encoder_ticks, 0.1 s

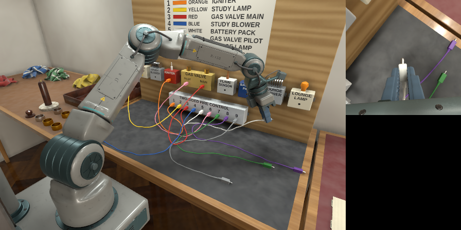R joints -9 51 -61 83 48 49 -9, 641 -320 145, 26 -31 -91, -75 -66 1, 12. Torso joints 453. Base. Camera -131 -440 528, 72 52 -46, 57 -82 -3
1941,2629,1357,2991,2599,2601,1946,12,453,0,0,2048

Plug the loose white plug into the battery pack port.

1932,2567,1382,3024,2581,2599,1839,0,453,0,0,2048
